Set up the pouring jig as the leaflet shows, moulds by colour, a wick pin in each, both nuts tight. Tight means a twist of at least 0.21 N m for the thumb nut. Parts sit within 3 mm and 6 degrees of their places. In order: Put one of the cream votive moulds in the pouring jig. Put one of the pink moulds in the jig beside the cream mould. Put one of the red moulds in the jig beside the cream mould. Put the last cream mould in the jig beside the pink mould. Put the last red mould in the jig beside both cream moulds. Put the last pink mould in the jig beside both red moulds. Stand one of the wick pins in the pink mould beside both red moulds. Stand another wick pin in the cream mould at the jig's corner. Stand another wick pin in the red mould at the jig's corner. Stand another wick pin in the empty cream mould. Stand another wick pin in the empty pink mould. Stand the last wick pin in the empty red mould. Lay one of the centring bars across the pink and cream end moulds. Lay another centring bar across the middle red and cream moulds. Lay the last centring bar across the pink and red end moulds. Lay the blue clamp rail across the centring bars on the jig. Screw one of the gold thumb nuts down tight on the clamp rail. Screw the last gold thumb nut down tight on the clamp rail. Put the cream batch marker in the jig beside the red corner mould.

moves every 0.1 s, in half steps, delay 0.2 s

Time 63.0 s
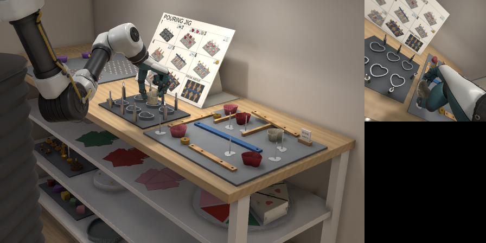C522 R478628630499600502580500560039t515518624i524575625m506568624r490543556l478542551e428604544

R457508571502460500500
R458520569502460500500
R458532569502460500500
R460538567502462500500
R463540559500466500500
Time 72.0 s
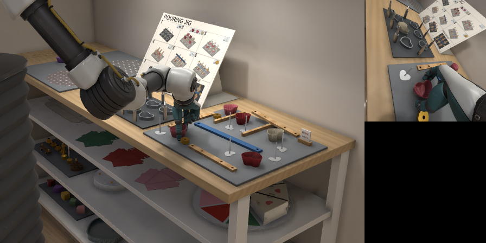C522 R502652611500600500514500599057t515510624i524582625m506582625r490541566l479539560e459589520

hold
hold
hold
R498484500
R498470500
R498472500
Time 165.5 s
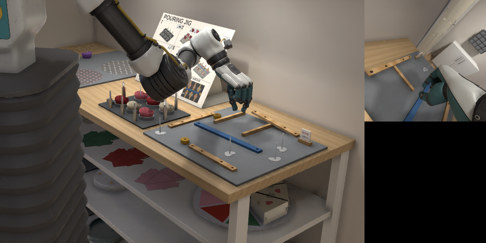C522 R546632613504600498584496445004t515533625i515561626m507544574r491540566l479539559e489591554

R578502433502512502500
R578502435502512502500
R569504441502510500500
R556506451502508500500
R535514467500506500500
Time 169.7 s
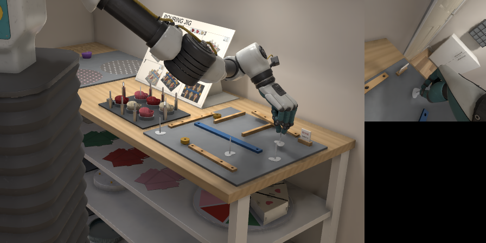C522 R573639589501600500579500438000t515539625i517554626m507544571r490541563l479539557e504575540

R446482535500460502500
R448484535500460500500
R448484535500460500500
R448486537500460500500
R448486535500460502500
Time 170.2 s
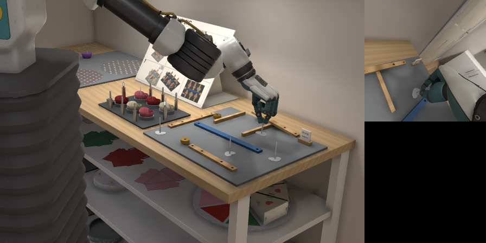C522 R561635598501600500595499468000t515539625i517554626m507544571r490541563l479539557e506570531

R448484535500460502500
R448484535500460500500
R448486537502460500500
R448486537502460500500
R448486537500460502500
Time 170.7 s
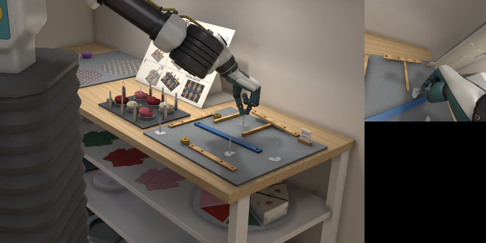C522 R548632607500600500600500503000t515539625i517554626m507544571r490541563l479539557e507567527

R448486537500460502500
R448486535500462500500
R448488535500462500500t501503499m500500499r500500499l500501499
R448488537502460500500
R448486537502460500500
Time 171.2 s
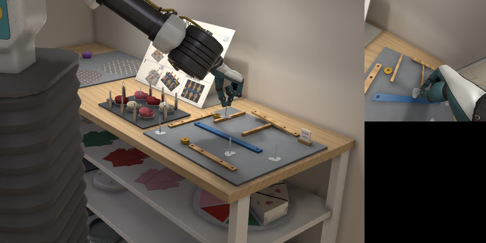C522 R536629615500600500594500535000t515539625i517554626m507544571r490541563l479539557e506568525

R448486537500460500500
R448488537500460500500
R448488539500460502500
R448488537500460502500
R448488537502460500500
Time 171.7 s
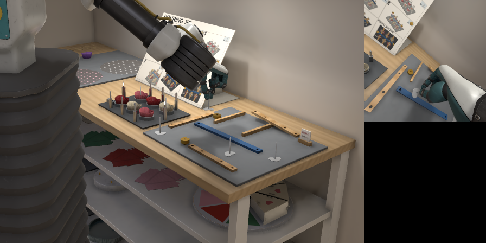C522 R523627623500600500576500565000t516539625i517554626m507544570r490541562l478540556e502574526

R448488537502460500500
R446488537500460500500
R446486537500460500500
R448488535500462500500
R448488535500462500500
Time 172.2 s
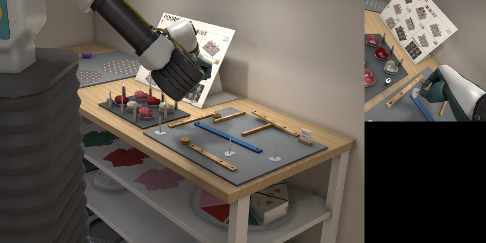C522 R510624633500600500548500588000t516539625i517554626m507544570r490541562l478540556e496582531

R448488537500460502500
R448488537502460502500
R448492535500460500500
R448494535500460500500
R446498537500460500500
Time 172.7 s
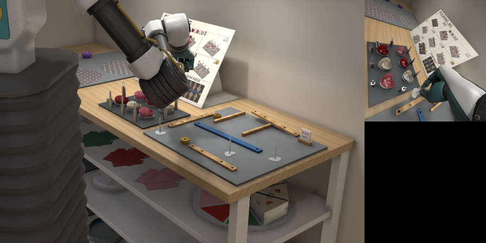C522 R497621642499600500515500599000t516539625i517554626m507544570r490541562l478540556e489591540

R448504537502460500500
R448508535500460500500
R448510535500460500500
R446510535500460500500
R446510535500460502500
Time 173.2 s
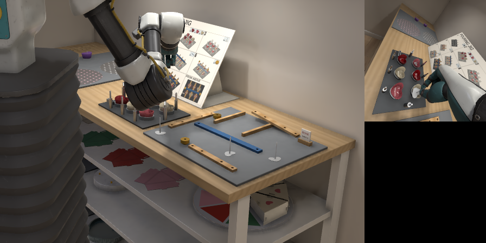C522 R483622652500600500476500597000t516539625i517554626m507544570r490541562l478540556e478598554

R449510533502462500500
R448512535502462500500
R448512535500460500500
R448510535500460500500
R447510533500460500500
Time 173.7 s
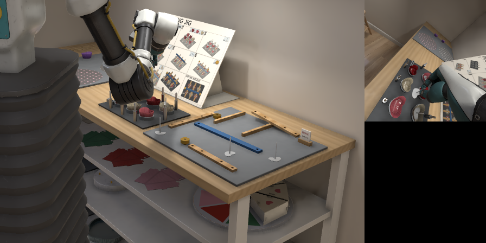C522 R470626661499600500444500583000t516539625i517554626m507544570r490541562l478540556e466600569

R447512533500460500500
R449512533500460500500
R451512531500462500500
R456512528502466500500
R460514523502472500500
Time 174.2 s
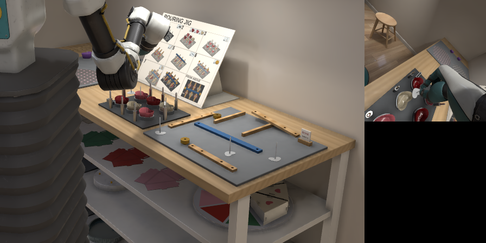C522 R458630669499600499420500560000t516539625i517554626m507544570r490541562l478540556e456596585

R471520516500480500500
R482524510500488500500
R492516503
R496504499
hold
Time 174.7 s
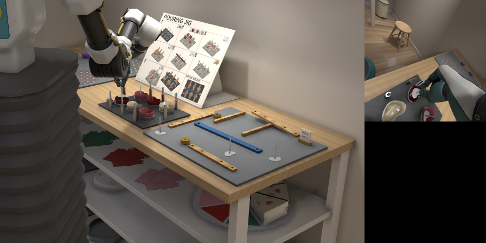C522 R449636675499600499407500537000t516539625i517554626m507544570r490541562l478540556e450592595

hold
hold
R498498500502498502500
R500500500505496505500
R502502498507494507500
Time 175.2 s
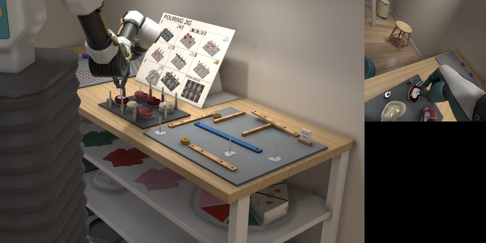C522 R448637676499600499407499537000t516539625i517554626m507544570r490541562l478540556e449592595

R502506498507494507500
R502512498505496505500
R500520500
R496524497
R496522499
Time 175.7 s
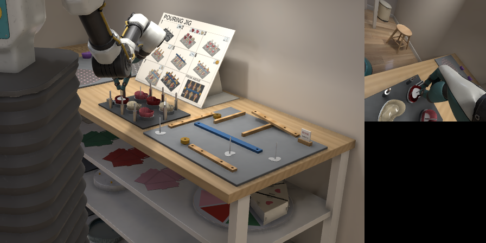C522 R449639676494600504406493533000t516539625i517554626m507544570r490541562l478540556e452592594

R498512498
R498502498
hold
hold
R498496500
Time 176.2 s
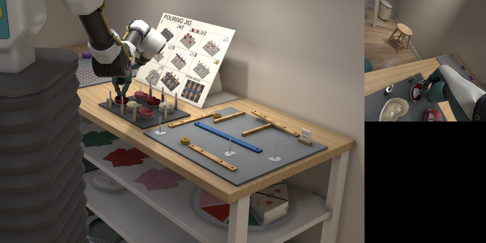C522 R449643676494600504406493533000t516539625i517554626m507544570r490541562l478540556e452592594

Rt501502499i500499499
Rt499500500i500499500
Rt500498500i500502500
Rt500495500i500504500
Rt500493500i499507499m500500501r500500501l500500501
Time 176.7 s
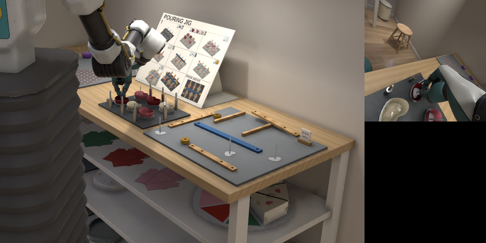C522 R449644676494600504406493533000t516539625i516555626m507544570r490541562l478540556e452592594

Rt500495500m500500502r500500502
Ri499503500l500500502
Rt500500499m500500502r500500502
R498490498t500501500m500500502
R498476498r500499502l500499501
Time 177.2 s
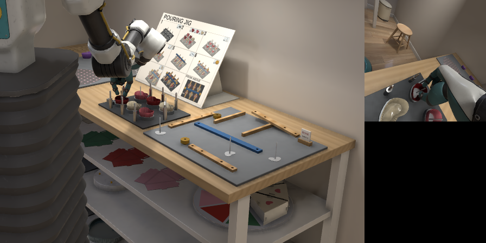C522 R449643676494600504406493533005t515532625i516561625m507544572r490541564l478540557e452592594

R501458494
R506446485500498500500l501499501
R520450462500494500500
R538464431498492498500
R552476408498490498500
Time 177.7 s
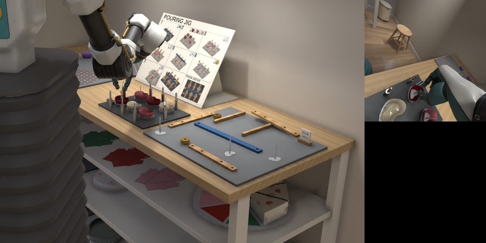C522 R450636675494600504406493532004t515533625i515561626m507544574r490540566l478539559e453592593

R557484401496488497500
R557488401496488497500
R557490401496488497500
R555496401498488498500
R557502401498488498500
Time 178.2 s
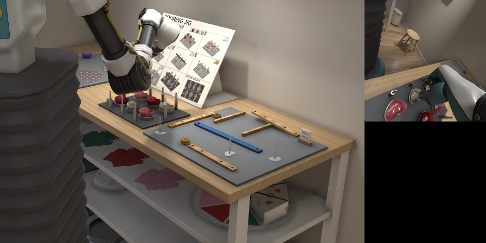C522 R461631656496600503403495525004t515533625i515561626m507544574r491540566l479539560e467597575

R557508401496488497500
R554510403496488497500
R549514410498488498500
R543516423498490498500
R532520444498494498500
